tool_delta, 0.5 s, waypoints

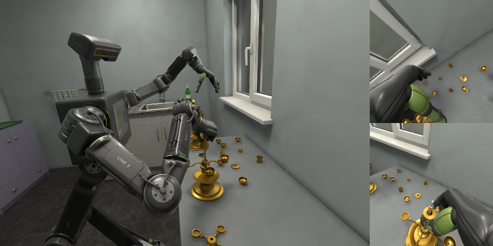R 64 304 750, -10 89 44, 96 -3 27, 9, tips 17 29 124, 16 62 125, 7 45 63, -10 43 56, -22 42 51. L 118 123 1032, -9 100 -4, -99 -10 -11, 96, tips 15 12 123, 21 -106 124, 4 -106 125, -13 -107 122, -28 -104 102. Base. Camera 572, -2 28 96, 100 8 0

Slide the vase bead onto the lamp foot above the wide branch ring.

R477499545500500500491t502515495i502485495m500500500r500500500l500500500 L500500500500500500500 B500500500
